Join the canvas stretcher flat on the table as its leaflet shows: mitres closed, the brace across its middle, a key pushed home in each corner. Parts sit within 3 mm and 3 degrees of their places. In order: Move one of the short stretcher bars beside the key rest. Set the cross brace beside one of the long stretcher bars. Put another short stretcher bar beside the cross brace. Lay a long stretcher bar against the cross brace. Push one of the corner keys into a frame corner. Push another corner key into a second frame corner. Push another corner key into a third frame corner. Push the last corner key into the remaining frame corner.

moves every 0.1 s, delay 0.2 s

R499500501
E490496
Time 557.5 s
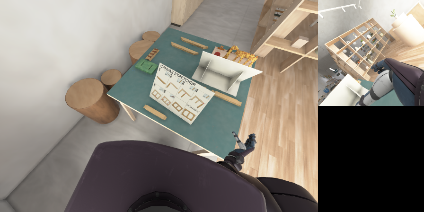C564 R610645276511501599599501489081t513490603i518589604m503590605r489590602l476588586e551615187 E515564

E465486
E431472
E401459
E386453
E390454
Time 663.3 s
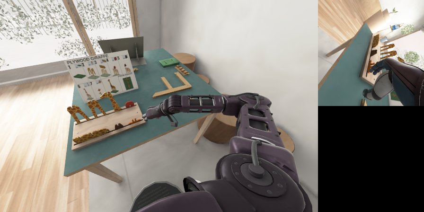C548 R489625333494593536401498490047t509516604i518574605m503577605r492534555l482532550e578573309 E476548

B496538510
B495545511
B495550513
B494555514
B493559515
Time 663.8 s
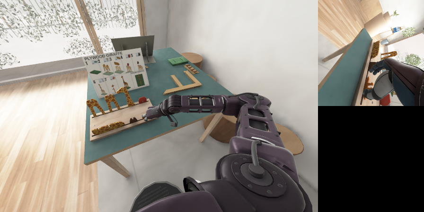C548 R489625333494593536401498490047t509516604i518574605m503577605r492534555l482532550e580573310 E476548

B493564516
B492567517
B492569518
B492571518
B492572518
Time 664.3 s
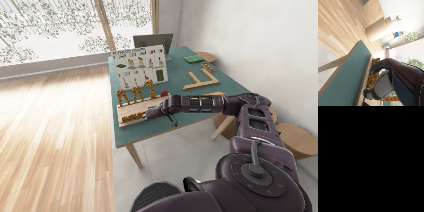C548 R489625333495593536401498490047t509516604i518574605m503577605r492534555l482532550e582573310 E476548

B492571518
B492570519
B492568518
B493565517
B493562516
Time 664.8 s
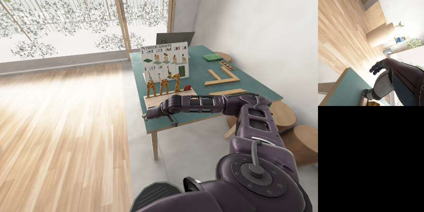C548 R489625334495593536401498490047t509516604i518574605m503577605r492534555l482532550e582573310 E476548

B494557514
B494553513
B495547512
B496541511
B497534509
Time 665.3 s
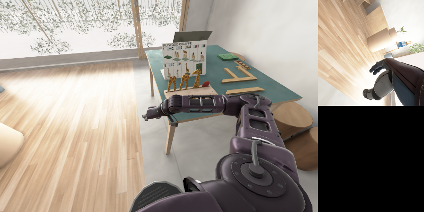C548 R489625334495593536401498490047t509516604i518574605m503577605r492534555l482532550e582573310 E476548

B497527507
B498519505
B499512503
hold
hold
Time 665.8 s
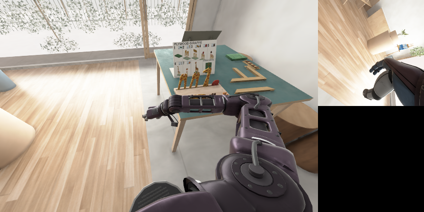C548 R490625334495593536401498490047t509516604i518574605m503577605r492534555l482532550e580573310 E476548

hold
hold
hold
hold
hold
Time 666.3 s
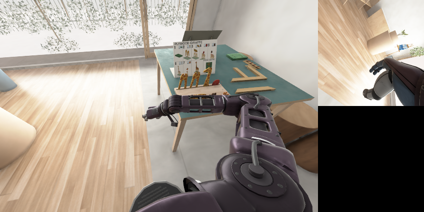C548 R489625334495593536401498490047t509516604i518574605m503577605r492534555l482532550e578573309 E476548

hold
B501500500
B504501498
B509503496
B514505495
B518506493
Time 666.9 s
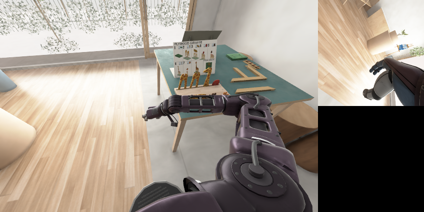C548 R489625334495593536401498490047t509516604i518574605m503577605r492534555l482532550e578573309 E476548

B522507491
B527508490
B532509488
B536510487
B539512485
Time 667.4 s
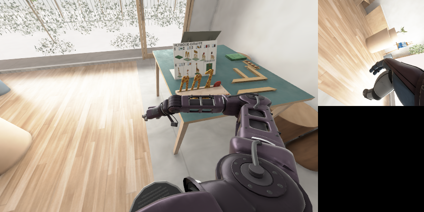C548 R489625334495593536401498490047t509516604i518574605m503577605r492534555l482532550e579573308 E476548

B542513484
B546514482
B550515481
B554516479
B556516478
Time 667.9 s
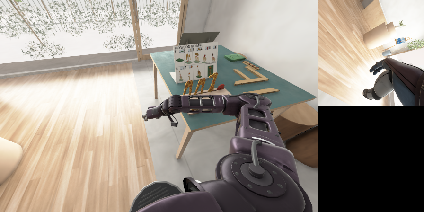C548 R489625334495593536401498490047t509516604i518574605m503577605r492534555l482532550e579573308 E476548

B559517478
B561518477
B563519476
B566519475
B568519474
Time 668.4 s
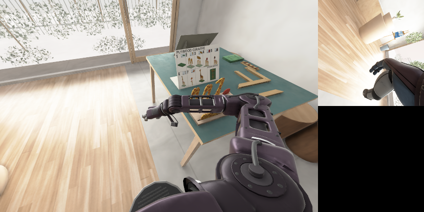C548 R489625334495593536401498490047t509516604i518574605m503577605r492534555l482532550e580573307 E476548

B569519473
B570520473
B570521473
B572521472
B573521472
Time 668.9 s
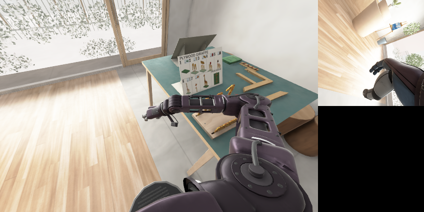C548 R489625334495593536401498490047t509516604i518574605m503577605r492534555l482532550e580573307 E476548

B572521473
B572521473
B571520473
B571520473
B570520473
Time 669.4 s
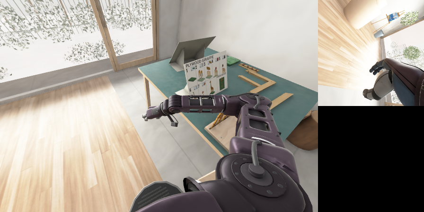C548 R489625334495593536401498490047t509516604i518574605m503577605r492534555l482532550e580573307 E476548

B569520473
B567519474
B564519476
B563518476
B560518477
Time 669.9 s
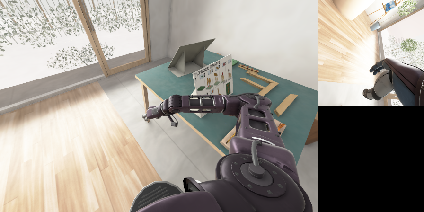C548 R489625333495593536401498490047t509516604i518574605m503577605r492534555l482532550e580573307 E476548

B557517478
B554516479
B552515480
B549514481
B545513483
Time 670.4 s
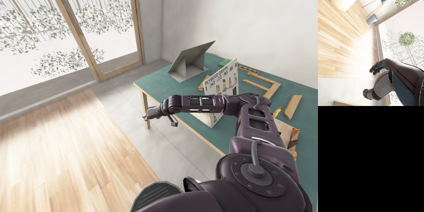C548 R489625334495593536401498490047t509516604i518574605m503577605r492534555l482532550e580573307 E476548

B541513484
B537512486
B533510487
B529508489
B525507490
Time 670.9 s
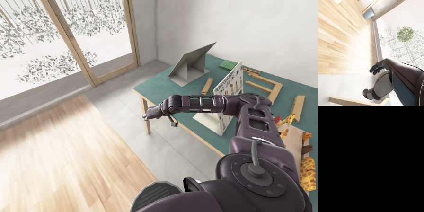C548 R489625333495593536401498490047t509516604i518574605m503577605r492534555l482532550e580573308 E476548

B521506492
B516505494
B511504496
B507503497
hold
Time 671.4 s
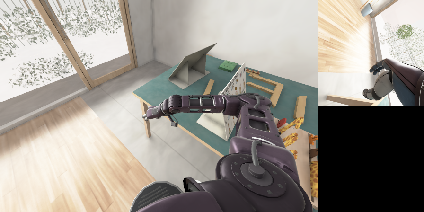C548 R489625333495593536401498490047t509516604i518574605m503577605r492534555l482532550e579573308 E476548

hold
B501500500
B503500499
B504501499
B504502499
